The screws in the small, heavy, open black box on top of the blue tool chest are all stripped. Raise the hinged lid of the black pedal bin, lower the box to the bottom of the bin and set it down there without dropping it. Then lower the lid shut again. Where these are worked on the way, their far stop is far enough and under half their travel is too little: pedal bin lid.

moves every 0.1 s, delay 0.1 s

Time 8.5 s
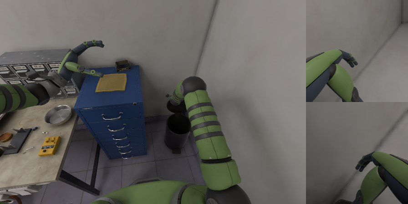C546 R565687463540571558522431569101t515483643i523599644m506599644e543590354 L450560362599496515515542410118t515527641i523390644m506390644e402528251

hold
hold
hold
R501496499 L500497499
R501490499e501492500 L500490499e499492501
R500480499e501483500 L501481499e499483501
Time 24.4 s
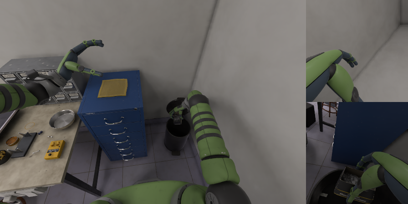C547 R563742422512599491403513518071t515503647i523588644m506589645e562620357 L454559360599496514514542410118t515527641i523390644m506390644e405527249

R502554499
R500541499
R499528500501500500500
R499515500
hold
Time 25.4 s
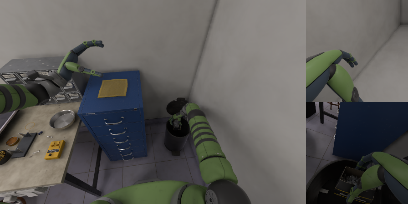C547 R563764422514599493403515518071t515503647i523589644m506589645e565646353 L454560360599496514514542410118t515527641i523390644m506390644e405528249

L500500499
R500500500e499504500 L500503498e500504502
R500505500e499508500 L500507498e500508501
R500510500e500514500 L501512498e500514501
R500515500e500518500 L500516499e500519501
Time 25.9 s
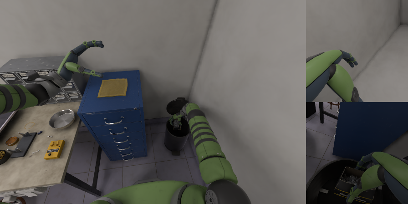C547 R563764422514599493403515518071t515503647i523589644m506589645e565646353 L454561360599496514514542410118t515527641i523390644m506390644e405528249

R500519500e500522500 L500521499e499523502
R500524499e500527499 L500526499e499526503
R500528499t502522502i498478497m499487497e501533498 L500530499e498527504
R500530499e502535497 L500531499e498527505
R500527500e502532498 L500529499e499527504
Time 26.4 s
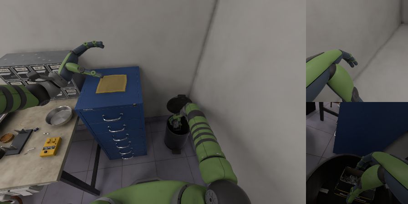C547 R558765426514599492402515516071t515503647i523589644m506589645e560646357 L449561363599496515515542410118t515527641i523390644m506390644e401526252

R500524500e501527500 L500526498e499527502
R500523500e500525500 L500525498e500527501
R500523500e500526500 L500525498e500527501
R500522500e499525500 L501525499e500527501
R500523500e500526500 L500525499e499527502
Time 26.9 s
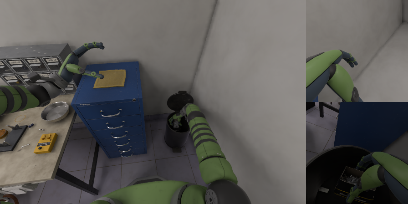C546 R557764424513599492403515518071t516503647i523589644m506589645e559646355 L447560362599496514514542410118t515527641i523390644m506390644e398525253

R500523500e500525500 L500525499e499527501
R500524500e500527500 L500526499e499527502
R500524500e500526500 L500526499e500527502
R500523500e499525500 L500525499e500527501
R500524500e500527500 L500526499e500527501
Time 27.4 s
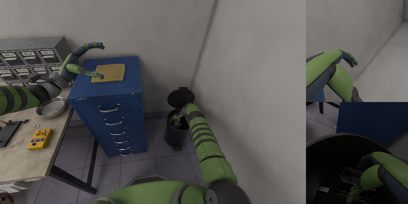C547 R557769419514599493402515516071t516503647i523589644m506589645e560651350 L448565356599496515515542410118t515527641i523390644m506390644e401530245

R500524500e500526500 L500525499e499527501
R500524500e500526500 L500525499e499527501
R500524500e500526500 L500526499e499527501
R500523500e499525501 L500526498e500527501
R499524500t500522502e499527500 L500527498e500527502
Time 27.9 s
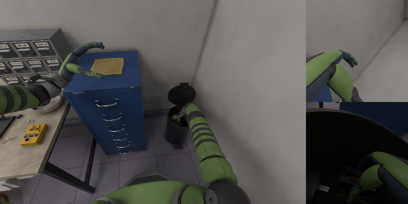C547 R559768427514599493403515517071t516503647i523589644m506589645e561651358 L450564364599496515515542410118t515527641i523390644m506390644e401530254

R499523500e499525500 L500525499e500527501
R500524500e500526500 L500525499e499527501
R500524500e500526500 L500526499e499527501
R500524500e500526500 L500526499e499527501
R500525499e500527500 L500527499e500527502
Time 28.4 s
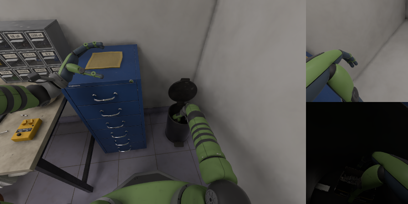C547 R561766424514599493403515518071t515503647i523588644m506589645e563648355 L451562362599496514514542410118t515527641i523390644m506390644e402527253

R500524500e500526500 L500526499e500527501
R500525500e500527500 L500526499e500527502
R500524500e500526500 L500525499e499527501
R500523500e500525500 L500525499e499527501
R500524500e500526500 L500526499e499527501
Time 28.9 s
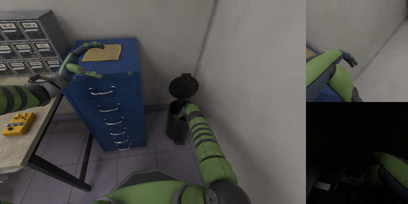C547 R558768422514599493403515517071t515503647i523588644m506589645e560650353 L448564360599496514515542410118t515527641i523390644m506390644e400529250

R500523500e499525501 L500525499e500527501
R500520500e498521502 L500522499e501527499
R500516500e497515503 L500518499e501524498
R500510500e498511502 L500513499e501518499
R500507499e500510500 L500508499e500511500
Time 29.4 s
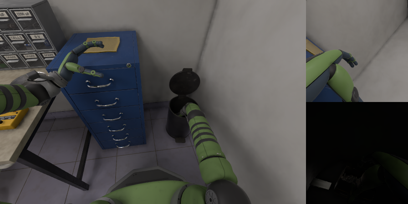C547 R562765427514599493403515517071t515503647i523588644m506589645e564647358 L453561364599496514515542410118t515527641i523390644m506390644e405528253

Re500507499 Le500505501
R500502499
hold
hold
hold
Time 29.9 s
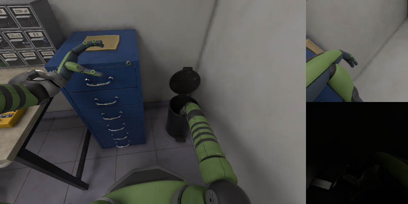C547 R563764419513599492403514517071t514503647i523588644m506589645e565647351 L454561357599496514514542410118t515527641i523390644m506390644e405529247

hold
R499500500t501518501i499482498m500490498
R499501500t500507501i500493500m500496500
Rt500500501i500501500m500501500
R499501500t500500501
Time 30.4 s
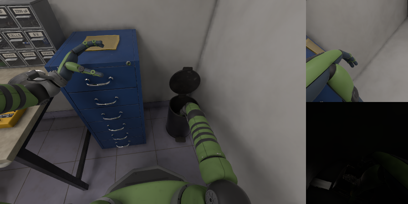C547 R563764419513599492403514517073t514501646i523589644m506589645e565648351 L454561357599496514514542410118t515527641i523390644m506390644e405529247

Rt501500500i500502500m500502500
Rt501500500i500502500m500503500
Rt501496499i500505500m500505500
Rt500487499i500509500m500507499
Rt500485498i500506500m500504499
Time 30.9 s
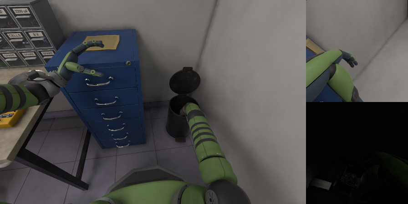C547 R563765419513599493403514517083t514496645i523594644m506594645e564648351 L454561357599496514514542410118t515527641i523390644m506390644e405529247

Rt501491499i500502499m500500499
Rt501498499i500497499
hold
Ri500498500
hold
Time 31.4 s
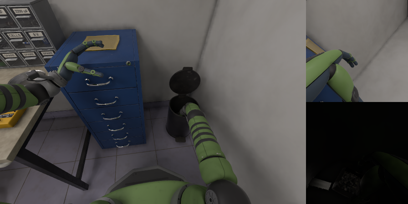C547 R563765419514599493403515517094t515487646i523596643m506596644e564648351 L454561357599496514514542410118t515527641i523390644m506390644e405529247

R499499500t500501500
Rt500501501
hold
R500499500
hold
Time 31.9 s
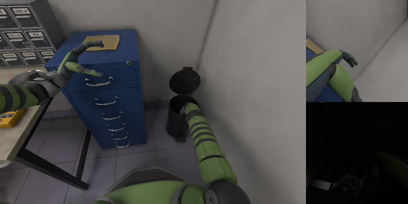C547 R563765420514599493403515518093t515487646i523595644m506596644e564648351 L454561357599496514514542410118t515527641i523390644m506390644e405529247

hold
R500492500t500500499
R500483500t500502497i500497500m500497500
R500468501500501500500t500507498i500491500m500492499
R500456500500502500500t500512500i500488500m500488500
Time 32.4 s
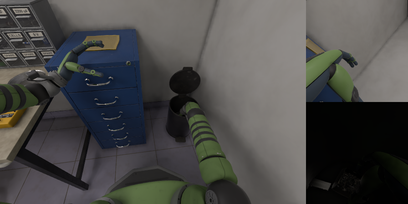C547 R563762420514599493403515518091t515487644i523593644m506594644e564645352 L454561357599496514514542410118t515527641i523390644m506390644e405529247

R499443501501506499500i500488500m500488500
R498435502502510499500t500511502i500488500m500488500
R498430502503513499500t499512502i500488500m500488500e487421500
R499429502503515499500t499512501i500488500m500488500e487426496
R499428502502516499500t500511501i500495500m500494500e486430491
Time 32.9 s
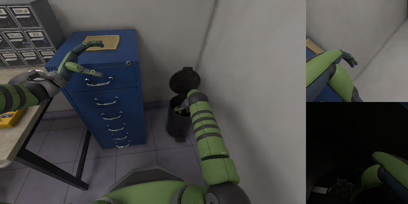C547 R562737421514599494406515529054t515506646i523574644m506575644e560617355 L454561357599496514514542410118t515527641i523390644m506390644e405529247

R500428503502517498500t500504500i500495500m500495500e487433487
R499428503503517498500i500499500m500499500e488436484
R499428504503517498500t500505501i500495499m500497499e487440481
R499428504504516499500t500502500i500499500m501498500e487443478
R499429505505516499500t500505501i500497500e487447476
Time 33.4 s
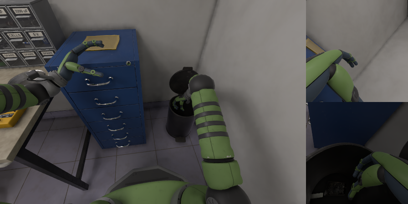C547 R562707422515599495416515552038t515515647i523567643m506568643e555588349 L454561357599496514514542410118t515527641i523390644m506390644e405529247

R500429506506516499500t500499500i500501501e487449474
R500429507506517498500
R501429509507517498500i500501500
R501430510508517498500
R501430512510517498500e485463470
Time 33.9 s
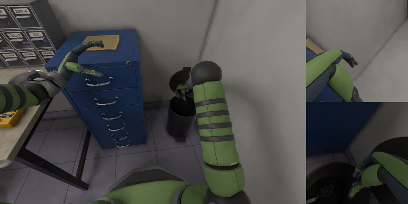C547 R562678426516599500431511572037t515515647i523567644m507567644e549567338 L454561357599496514514542410118t515527641i523390644m506390644e405529247

R501430513512517498500e483467470
R502431515513517497500
R502431517514517497500
R502432518515517496500
R502433519516517496500e477483476
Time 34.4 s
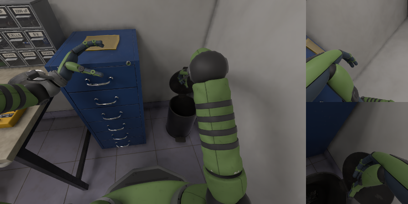C547 R563649433521597513452499588037t515515647i523567644m507567644e543552325 L454561357599496514514542410118t515527641i523390644m506390644e405529247

R502434521516517496500e472489480
R502436524516516497500e469498486
R502448532513513497500
R502464538510509498500
R502486537
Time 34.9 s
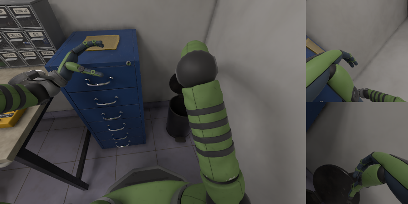C547 R565623444530592527472481594037t515515647i523567644m507567644e532548318 L454561357599496514514542410118t515527641i523390644m506390644e405529247

R501504529503502499500
R501518517501501499500
R500524507
R500524501
R501521499e504502504
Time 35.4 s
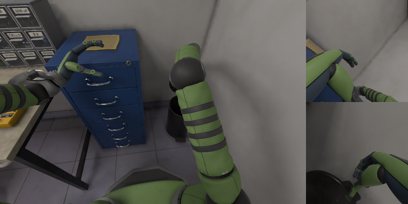C547 R565627454532590529475479594037t515515647i523567644m507567644e530557326 L454561357599496514514542410118t515527641i523390644m506390644e405529247

R501513498e502502503
hold
R500501499
hold
hold
R500500492501502500500
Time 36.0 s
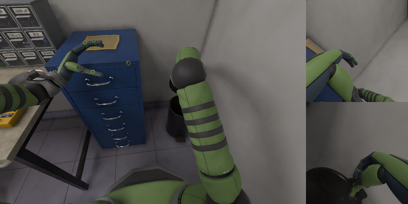C547 R565631453532590529475478594037t515515647i523567644m507567644e531558327 L454561357599496514514542410118t515527641i523390644m506390644e405529247

R500500484502504499500
R500501473504507499500
R501503466505510498500
R501506460506513498500
R501508457507515497500t500496499i500503500m500504500
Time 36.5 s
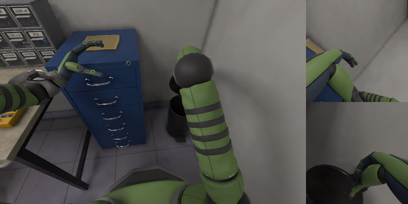C547 R565632445536588531483474595037t515515647i523567644m507567644e531551321 L454561357599496514514542410118t515527641i523390644m506390644e405529247

R500511454508516497500i500504500e534471476
R500514453509516496500i500504500
R500519452510518496500t500493499i500508500m499507500
R501524451511519496500t500497500i500504500m499502500
R502530450512520496500t500492499i500509499m500507500
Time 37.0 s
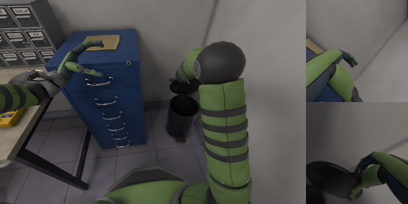C547 R566638426547582532504462593050t515510646i523575644m506574644e541540311 L454561357599496514514542410118t515527641i523390644m506390644e405529247

R503536450512520496500t500497500i500504500m500502500
R504543452513519496500t500492499i500509499m500507500
R506549454514518497500t500497500i500503500m500503500
R506555458515516497500t500492499i500507500m500508500
R505558462515514497500t500489498i500507501m500511500
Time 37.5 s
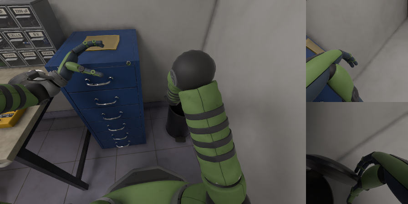C547 R568654406559574532526445579065t515502645i523584643m506580644e528546313 L454561357599496514514542410118t515527641i523390644m506390644e405529247

R504558468514511498500t500485499i500512500m500515500
R503555473513508499500t500485498i500511500m500514500
R502547480511505499500t501490497
R501539485509503499500t501491495
R501529490506502499500t501496497
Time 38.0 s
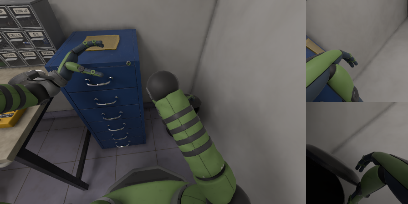C547 R569677394566565537534430563101t515482642i523598644m506598644e511568325 L454561357599496514514542410118t515527641i523390644m506390644e405529247

R500520494504501500500t501498498
R501513497
R501508499t499498497
R500506500t499502500
R500505500t499504501
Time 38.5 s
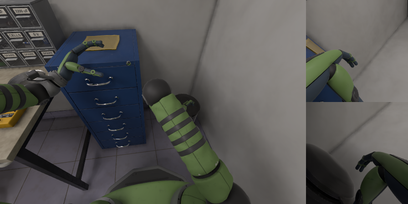C547 R569684392566563540534427559105t515479639i523599644m506599644e507578329 L454561357599496514514542410118t515527641i523390644m506390644e405529247

R500505500t500503501
R501505500t500500501
R500505500t500498501
R500505500t500498501
R500505500t500498500
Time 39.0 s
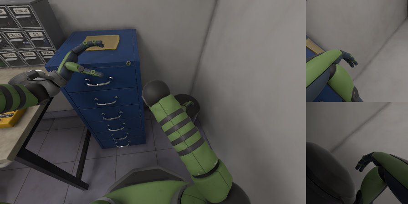C547 R569687392566563540534427559105t514479641i523599644m506599644e507580330 L454561357599496514514542410118t515527641i523390644m506390644e405529247

R501505500
R501504500t500502501
Rt501504502
Rt501505502
hold
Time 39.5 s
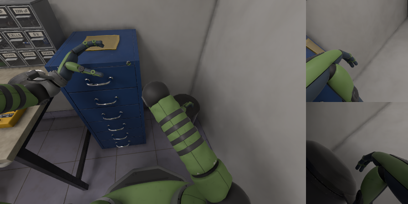C547 R569688393566563540534427559104t515480642i523599644m506599644e507582331 L454561357599496514514542410118t515527641i523390644m506390644e405529247

hold
Rt501502501
R500499497t501496501i500506500m500506500
R500499491t501494500i500509500m500509500
R500497482
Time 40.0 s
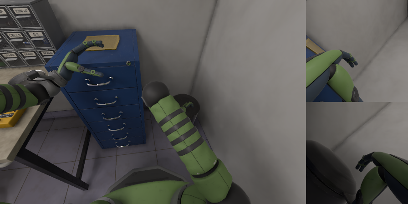C547 R569689392566564540534427560110t515477643i523602644m506602644e506582330 L454561357599496514514542410118t515527641i523390644m506390644e405529247

R500495473t501497499
R499487467t500498499
R499474465
R500461465
R500453465
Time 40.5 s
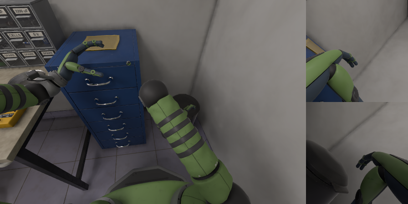C547 R569683380566563540534427559118t516474642i523607644m506608644e504578326 L454561357599496514514542410118t515527641i523390644m506390644e405529247

R500451467
R500454471
R500463476
R500473482
R500483488
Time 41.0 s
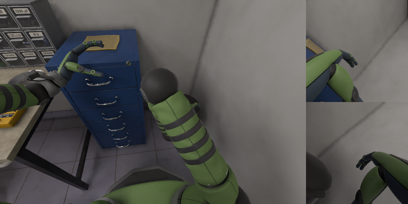C547 R568665368566564540534427560118t516474641i523607644m506608644e508558313 L454561357599496514514542410118t515527641i523390644m506390644e405529247

hold
R501496498
hold
hold
hold
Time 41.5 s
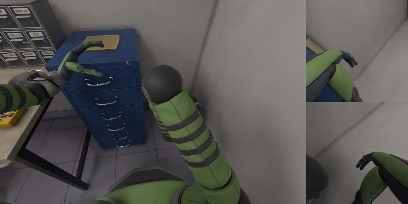C547 R569662366566563540534427559118t516474641i523607644m506608644e510554310 L454561357599496514514542410118t515527641i523390644m506390644e405529247

hold
hold
hold
hold
hold
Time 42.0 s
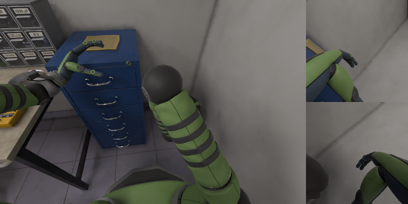C547 R569662366566563540534427559118t516474641i523607644m506608644e510554310 L454561357599496514514542410118t515527641i523390644m506390644e405529247

hold
hold
hold
hold
hold
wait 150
done
